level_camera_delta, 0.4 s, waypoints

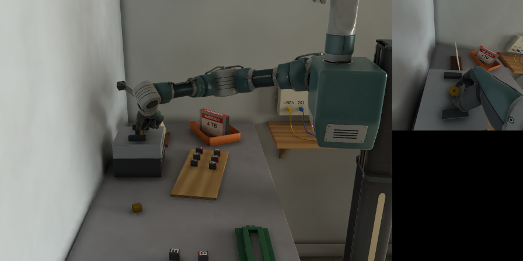R -199 545 1385, -37 91 17, 39 -1 92, 11, tips 14 29 124, 15 65 125, 7 45 63, -10 43 56, -22 42 51. Base. Camera 690, 0 37 93, 100 1 0

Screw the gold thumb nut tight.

R498500500500534501489t503511497i501491498m500499500r500500500l500500500 B500500500
